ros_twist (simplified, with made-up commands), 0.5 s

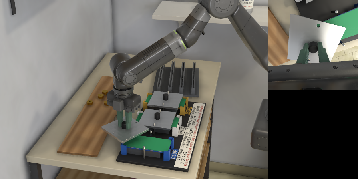R 581 319 107, 0 0 -100, -99 16 0, 21. Base. Camera 17 1526 948, 35 -81 -47, -92 -39 -2

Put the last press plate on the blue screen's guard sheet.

twist: {linear: {x: -0.123, y: -0.015, z: 0.031}, angular: {x: 0.00, y: -0.01, z: 0.70}}
gripper: {position: 0.000}
cmd_vel: {linear: {x: 0.000, y: 0.000}, angular: {z: 0.000}}
